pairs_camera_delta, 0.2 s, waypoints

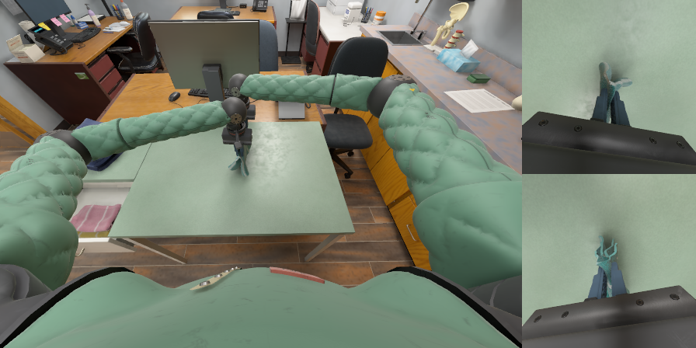R -81 -219 844, 0 57 82, 100 7 -4, 9. L -91 -91 754, 0 57 82, -100 -5 4, 8. Base. Head 0 54. Camera 1513, 0 -57 -82

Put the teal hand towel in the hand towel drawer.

R: position x=-9 y=+0 z=-31 rotation rx=+0.0 ry=+6.5 rz=+10.5 grip=-5 | L: position x=-44 y=-4 z=-28 rotation rx=-0.1 ry=+6.7 rz=+10.9 grip=-4 | base forward=+0 left=-1 turn_left=+0.0
